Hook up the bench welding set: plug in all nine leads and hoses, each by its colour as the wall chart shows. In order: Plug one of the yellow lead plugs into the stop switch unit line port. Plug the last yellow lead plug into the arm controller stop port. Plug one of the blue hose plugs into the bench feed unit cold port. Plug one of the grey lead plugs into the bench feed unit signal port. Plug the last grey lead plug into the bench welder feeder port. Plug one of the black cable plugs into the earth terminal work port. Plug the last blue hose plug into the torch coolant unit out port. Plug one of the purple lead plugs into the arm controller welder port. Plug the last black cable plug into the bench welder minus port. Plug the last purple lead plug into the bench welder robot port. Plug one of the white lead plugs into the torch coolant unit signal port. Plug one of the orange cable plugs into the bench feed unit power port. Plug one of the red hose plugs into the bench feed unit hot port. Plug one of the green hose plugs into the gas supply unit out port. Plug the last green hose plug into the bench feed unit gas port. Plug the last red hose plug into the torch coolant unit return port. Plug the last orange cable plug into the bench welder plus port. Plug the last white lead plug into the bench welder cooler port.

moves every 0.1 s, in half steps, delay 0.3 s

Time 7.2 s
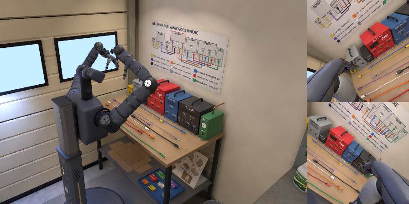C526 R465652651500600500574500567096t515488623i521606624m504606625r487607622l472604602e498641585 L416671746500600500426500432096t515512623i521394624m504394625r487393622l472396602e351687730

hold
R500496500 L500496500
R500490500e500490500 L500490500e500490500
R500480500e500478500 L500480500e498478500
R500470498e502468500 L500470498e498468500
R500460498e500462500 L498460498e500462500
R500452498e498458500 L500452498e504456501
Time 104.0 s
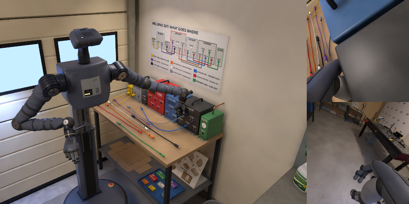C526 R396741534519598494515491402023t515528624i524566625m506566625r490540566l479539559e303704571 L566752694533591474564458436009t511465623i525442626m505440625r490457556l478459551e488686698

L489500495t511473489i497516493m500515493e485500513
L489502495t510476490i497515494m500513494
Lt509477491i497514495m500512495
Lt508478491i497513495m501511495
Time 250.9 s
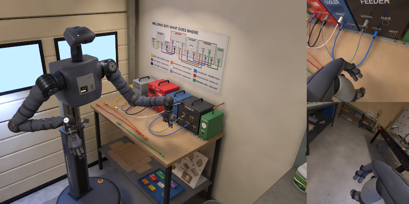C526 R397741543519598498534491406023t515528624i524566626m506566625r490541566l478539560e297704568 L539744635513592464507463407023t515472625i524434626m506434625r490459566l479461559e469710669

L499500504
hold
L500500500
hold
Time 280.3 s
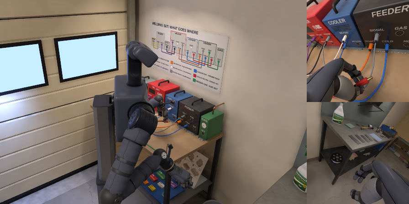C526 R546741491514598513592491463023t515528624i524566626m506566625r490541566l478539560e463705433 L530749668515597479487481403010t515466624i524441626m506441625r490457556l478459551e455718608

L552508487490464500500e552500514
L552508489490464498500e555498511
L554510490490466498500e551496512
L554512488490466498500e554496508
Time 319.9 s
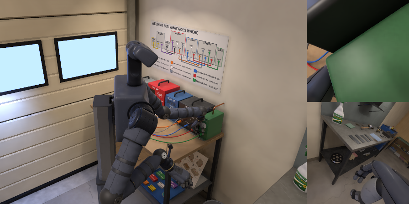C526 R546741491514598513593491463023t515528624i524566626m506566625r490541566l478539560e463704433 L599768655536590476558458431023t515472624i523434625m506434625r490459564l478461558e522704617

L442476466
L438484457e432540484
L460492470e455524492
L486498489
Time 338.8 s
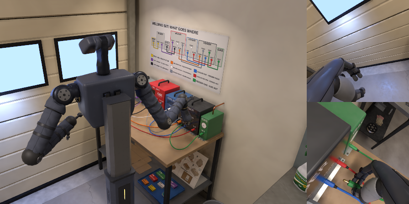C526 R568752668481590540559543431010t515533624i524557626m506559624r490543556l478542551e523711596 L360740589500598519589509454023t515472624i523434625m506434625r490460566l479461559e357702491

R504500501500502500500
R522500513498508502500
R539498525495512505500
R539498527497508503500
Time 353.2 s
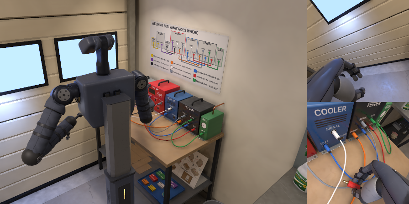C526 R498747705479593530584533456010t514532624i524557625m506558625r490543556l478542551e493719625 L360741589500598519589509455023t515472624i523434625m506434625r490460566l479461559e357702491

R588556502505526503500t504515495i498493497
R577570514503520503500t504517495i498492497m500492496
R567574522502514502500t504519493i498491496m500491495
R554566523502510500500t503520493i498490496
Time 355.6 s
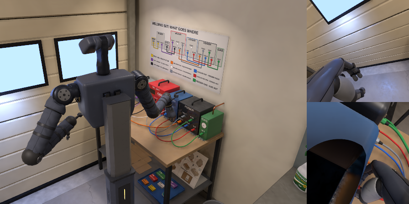C526 R544769712490589544556542429010t514532625i524557625m506558625r490543556l478542551e504712634 L360741589500598519589509455023t515472624i523434625m506434625r490460566l479461559e357702491

R509500506
R507498506t503516495m500493497
Rt504518494i498491497
Rt504520493i498490496m500491496
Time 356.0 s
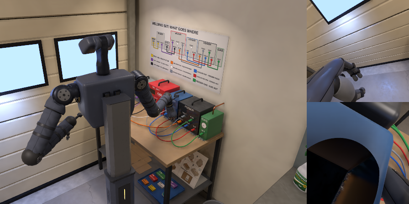C526 R545769713489589544556542429010t513532624i524557625m506558625r490543556l478542551e505711636 L360741589500598519589509455023t515472624i523434625m506434625r490460566l479461559e357702491

Rm499491496
Rt505524491i498488495m499489495
R505498507t507535483i497483492m498484491l500500501
R506498510t507536483i496482492m499483491
R508498512t508537482i496481491m500482490
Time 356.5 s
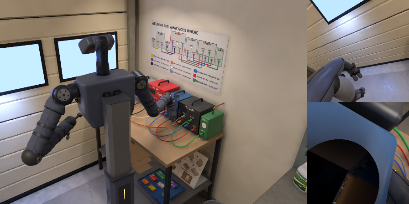C526 R546769713489589544556542429009t513533624i523556625m506558625r490543556l478542551e505711636 L360741589500598519589509455023t515472624i523434625m506434625r490460566l479461559e357702491

R509498514l501500500
R509498516
R508500512t507525487i502490496m497491496
R506498510t503497503i505507503m499502504r501497510l501497508
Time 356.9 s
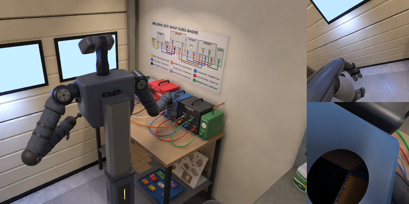C526 R546769714490589544556542428004t511536623i519554624m508556624r490543556l478542551e506710637 L360741588500598519589509455023t515472624i523434625m506434625r490460566l479461559e357702491

R506496508t503498503i504503502m499500503
R506498508t501499503i502500502m501499502
R507500506t501502501i501498501m500498500l500500502
R506498508t502512496i499497499m500494498r499501500
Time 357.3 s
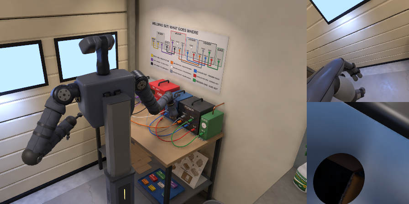C526 R549769717490589544556542429000t514542623i523552624m506553624r490540562l479540556e507708641 L360741589500598519589509455023t515472624i523434625m506434625r490460566l479461559e357702491

Rt503523490i498492496m499489494r500500497l500500497
Rt502513495i499496498m499493497r500500497l501500497
R506500508t500503499i501499500m500498499r500500497l501501497
Rt500502499i501500500m500499500r500500497l501501498
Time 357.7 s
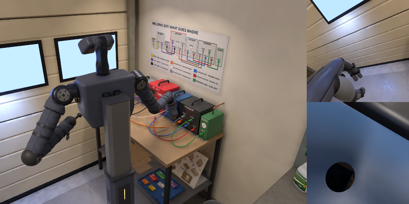C526 R549769717489589544556542428000t515543624i523551625m506551625r490540566l479539559e507707642 L360741588500598519589509455023t515472624i523434625m506434625r490460566l479461559e357702491

Rr500500497l500500498
R502502502500500500500m499498499r500501498l500501498
Rl500501499
hold
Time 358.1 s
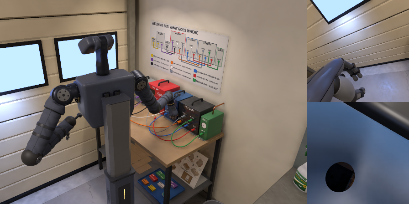C526 R549769717489589544556542428000t515542624i523551625m507551625r490540561l479540555e507707642 L360741588500598519589509455023t515472624i523434625m506434625r490460566l479461559e357702491

R503502503l500500501
hold
hold
R498500498t500501499i500503500m500501499r500500501l500499501
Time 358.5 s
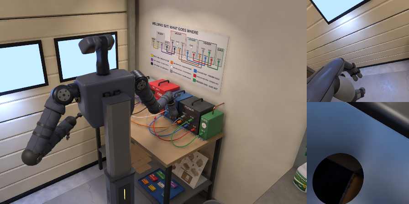C526 R548769717489589544555542428000t515542624i523551625m506551625r490541560l479541554e507708641 L360741589500598519589509455023t515472624i523434625m506434625r490460566l479461559e357702491

R492496490t500493500i501509501m501509500r500500502l500500502
R483488476t500486501i502513501m501514501l500500503
R474478463t500487501i500511501m501513501r500500502
R464470451i499507500m500507500r500500502
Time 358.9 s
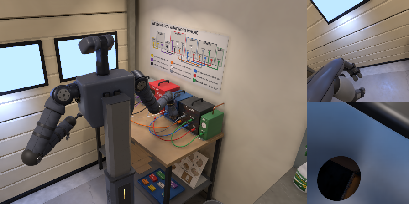C526 R548769717489589544556542428000t515542624i524553625m506552625r490541561l478540555e506709640 L360741589500598519589509455023t515472624i523434625m506434625r490460566l479461559e357702491

R461464446l500500501
R463466448r500500502
R467470456l500499501
R478482470r500500502
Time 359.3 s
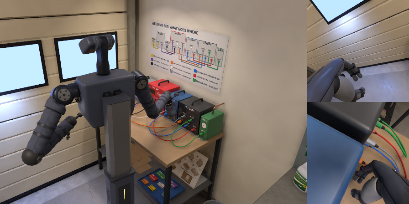C526 R542763708489589544556542428022t515529625i524565626m507566625r490541563l478540558e502715629 L360741589500598519589509455023t515472624i523434625m506434625r490460566l479461559e357702491

R492494488r500499501
hold
Rl501500501
R500500500t500502500i500497500m500498500
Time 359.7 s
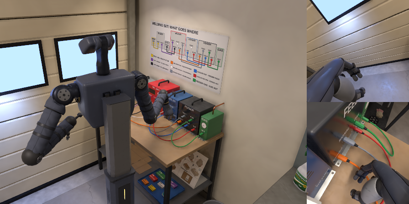C526 R536758700490589544556542428023t515528625i523566626m506566625r490541565l478539559e500718622 L360741589500598519589509455023t515472624i523434625m506434625r490460566l479461559e357702491

R488500489497488497500t501507498i500496499m500497499l501500500
R477500474492474492500t500502500i500498500m500499500e510506465
R471500467492470490500m500499500e513506454
R471498467492468488500
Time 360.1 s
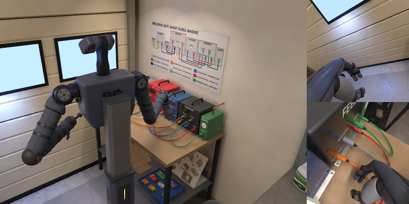C526 R536758700489589544556542428022t515529625i523565626m506565625r490540566l479539560e500718623 L360741589500598519589509455023t515472624i523434625m506434625r490460566l479461559e357702491

R471500467492466488500
R469500466492466488500
R469500466494468488500
R471500467495468487500
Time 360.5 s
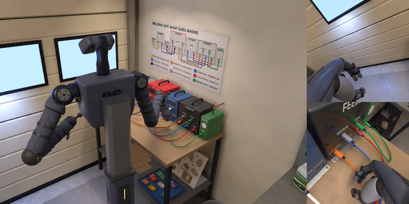C526 R529758692488593535575532442018t515531625i524563626m506563625r491540566l479539559e502720611 L360741589500598519589509455023t515472624i523434625m506434625r490460566l479461559e357702491

R471500467497468487500
R469500466497468487500
R469500466499468487500e524490448
R471500467499468487500e538484451
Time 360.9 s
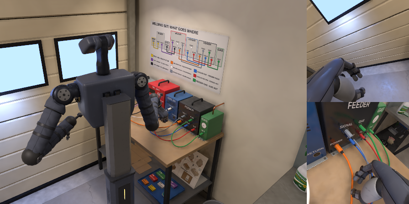C526 R523758686489595528588522459018t515531625i524563626m506563625r491540566l479539559e504720603 L360741589500598519589509455023t515472624i523434625m506434625r490460566l479461559e357702491

R471500467499466485500e539480454
R471500467501466486500e541476456
R471500467501468486500e538474458
R471500467501470488500e532474460
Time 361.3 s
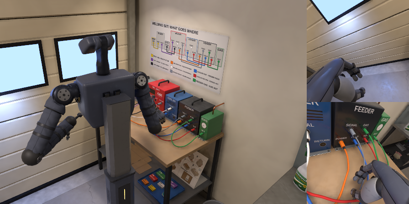C526 R516758677493597524598511485018t515531625i524563626m506563625r491540566l479539559e511717589 L360741589500598519589509455023t515472624i523434625m506434625r490460566l479461559e357702491

R481500477502478492500
R492502490
R498502500
hold
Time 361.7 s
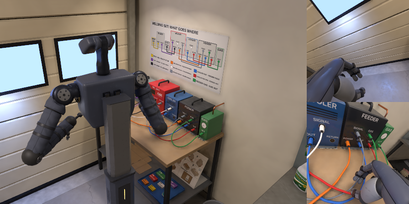C526 R509758670497597524600501509018t515531625i524563626m506563625r491540566l479539559e518711581 L360740589500598519589509455023t515472624i523434625m506434625r490460566l479461559e357702491

R501500504
R498516528492498498500
R492538560482492498500
R492554562482492498500
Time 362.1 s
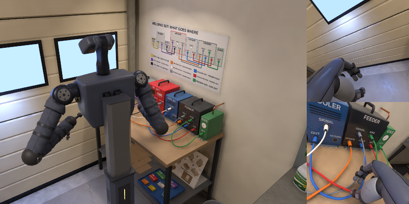C526 R509758669497597524599500511018t515531625i524563626m506563625r491540566l479539559e517711581 L360741589500598519589509455023t515472624i523434625m506434625r490460566l479461559e357702491

R496560542488496499500e488512553
R498554518
R499540504
R498522498
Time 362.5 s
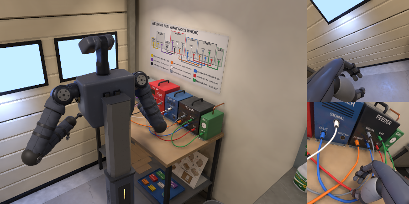C526 R508767680498599513599500515018t515531625i523563626m506563625r491540566l479539559e514715595 L360741589500598519589509455023t515472624i523434625m506434625r490460566l479461559e357702491

R500508498
hold
hold
R500500500t500501500i500499500
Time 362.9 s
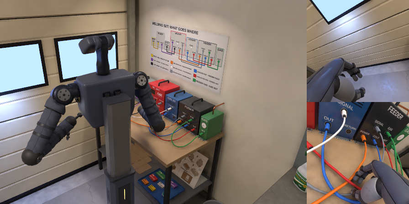C526 R508775681498599512599500515018t515531625i523563626m506563625r491540566l479539559e513716596 L360740588500598519589509455023t515472624i523434625m506434625r490460566l479461559e357702491

Rt500506500i500494500m500496500
hold
Rt500506500i500494500m500495501
Rt500505500i500494500m500495501
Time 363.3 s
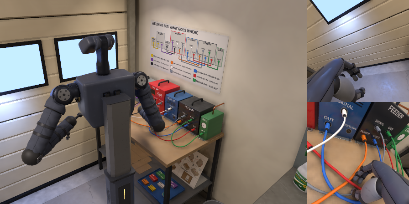C526 R508775681498599512599501515017t515531625i523563626m506563625r491540566l479539559e513716596 L360741589500598519589509455023t515472624i523434625m506434625r490460566l479461559e357702491

Rt500505500i500494500m500495500
Rt500507499i500493499m500493499
Rt500507499i500492498m500493499
Rt500505499i499496499m500492499
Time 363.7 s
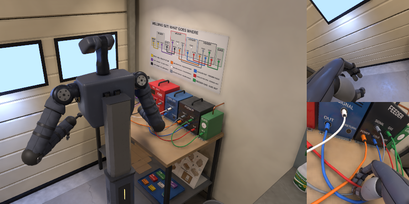C526 R508775681498599512599501515005t515536625i524556626m506557626r491540566l479539559e513716596 L360741589500598519589509455023t515472624i523434625m506434625r490460566l479461559e357702491

Rm499491498
Rt500512496i498494498m499494496
Rt501520494i497490497m499491495r500501498l500500498
Rt502526491i497487495m499489493r500500497
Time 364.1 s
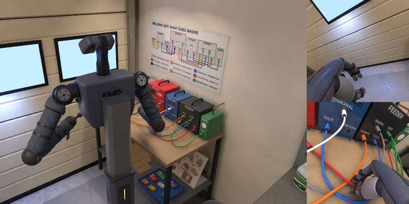C526 R508775681498599512599501515004t516535626i525554627m507554628r491540566l479539559e513716596 L360741589500598519589509455023t515472624i523434625m506434625r490460566l479461559e357702491

Rl500500497
Rr500500497
Rl501500498
Rt501525491r499500497l501501498
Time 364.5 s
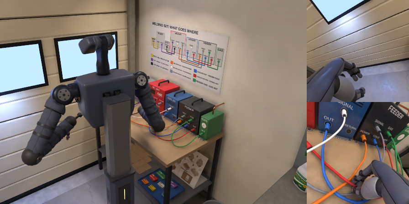C526 R508775681498599512599501515003t516535626i525553626m507554627r491540563l479539558e513716596 L360741589500598519589509455023t515472624i523434625m506434625r490460566l479461559e357702491

Rr499500497l500501498
R501498496l500500498
R504492482498506500500r500501497l500500498
R510488465498512500500l500501498
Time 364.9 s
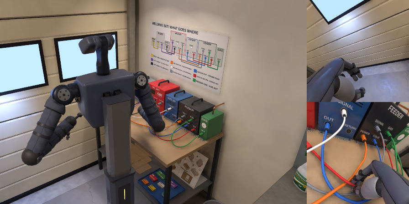C526 R508775681498599512599501515003t516535626i526552626m508555627r490540560l479540555e513716596 L360741589500598519589509455023t515472624i523434625m506434625r490460566l479461559e357702491

R516484446500516500500
R520484429500518500500r500501499l500501499e507488442
R526486416500516498500r500502499l500501499e514480431
R532484413500514498500e534466432
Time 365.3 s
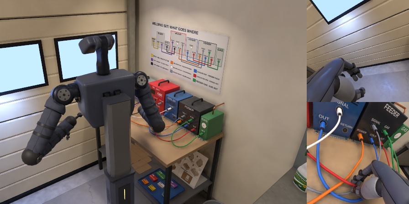C526 R509773676498599512600501509003t516536626i526552626m508555627r490541557l478541552e513716590 L360741589500598519589509455023t515472624i523434625m506434625r490460566l479461559e357702491

R538470416500514500500e545456437
R535454428500510500500e538456441
R521434454500502500500e529462455
R505416477498492500500e526468475
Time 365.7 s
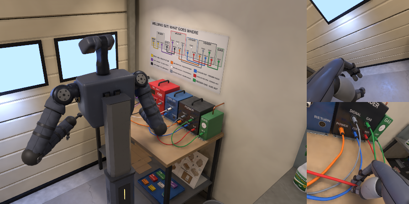C526 R514770660500599512600500499003t516536626i526552626m508555627r490542556l478542551e517711579 L360741589500598519589509455023t515472624i523434625m506434625r490460566l479461559e357702491

R493408496498486500500e515482489
R488416506500486500500e510494500
R492452506
R498486502
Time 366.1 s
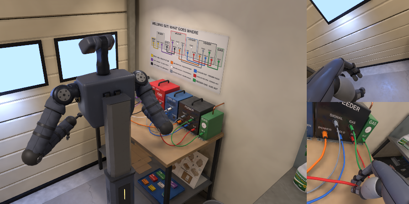C526 R519753648500599512600500499003t516536626i526552626m508555627r490543556l478542551e525702568 L360740589500598519589509455023t515472624i523434625m506434625r490460566l479461559e357702491

hold
R500500500
hold
hold
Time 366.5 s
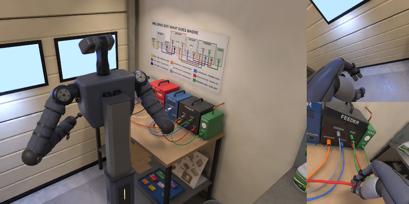C526 R518744649500599512600500503003t516536626i526552626m508555627r490543556l478542551e526702569 L360740589500598519589509455023t515472624i523434625m506434625r490460566l479461559e357702491

hold
R500494502500498500500
R495460503500494500500
R488430506500490502500
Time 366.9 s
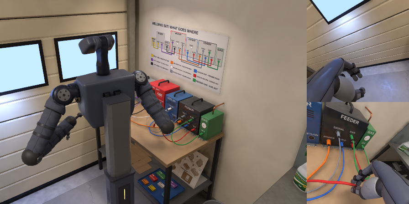C526 R517744649500599512600500503003t516536626i526552626m508555627r490543556l478542551e526702569 L360741589500598519589509455023t515472624i523434625m506434625r490460566l479461559e357702491

R488448508500488502500e518494521
R493480505e514494511
Re503498503
hold
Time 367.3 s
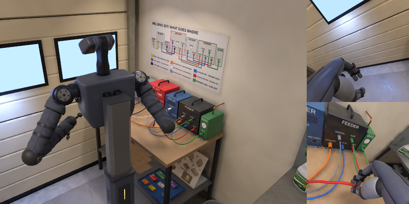C526 R516735650498599512600501509003t516536626i526552626m508555627r490543556l478542551e528701572 L360741589500598519589509455023t515472624i523434625m506434625r490460566l479461559e357702491

hold
hold
hold
hold
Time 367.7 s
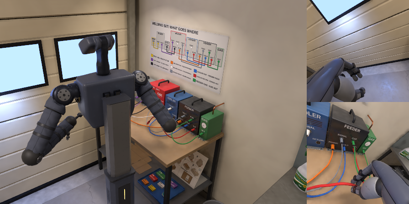C526 R515734650498599512599501511003t516536626i526552626m508555627r490543556l478542551e529701572 L360741589500598519589509455023t515472624i523434625m506434625r490460566l479461559e357702491

hold
hold
R500500500
hold
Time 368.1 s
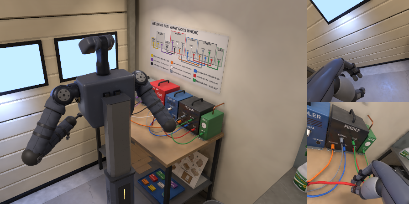C526 R515734651498599512599501511003t516536626i526552626m508555627r490543556l478542551e529701572 L360741589500598519589509455023t515472624i523434625m506434625r490460566l479461559e357702491

hold
hold
hold
hold
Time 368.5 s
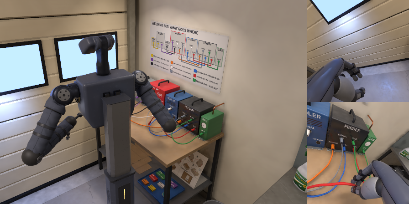C526 R515734651498599512599501511003t516536626i526552626m508555627r490543556l478542551e529701572 L360741589500598519589509455023t515472624i523434625m506434625r490460566l479461559e357702491

hold
hold
hold
hold
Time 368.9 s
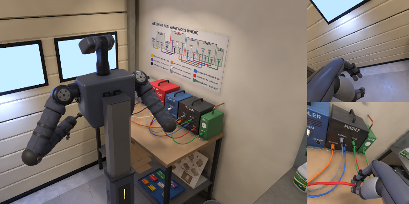C526 R515734651498599512599501511003t516536626i526552626m508555627r490543556l478542551e529701572 L360741589500598519589509455023t515472624i523434625m506434625r490460566l479461559e357702491

hold
hold
hold
hold
